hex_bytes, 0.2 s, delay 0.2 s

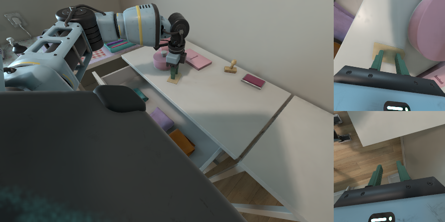R 468 280 -73, 14 98 13, 76 -19 62, 40. L 38 387 510, -1 100 1, 37 -1 93, 33. Base. Head 50 54. Camera 1226, 0 81 59, 100 0 0

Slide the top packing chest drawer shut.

800800800800800800A39802800817800800800B2D800800800800800
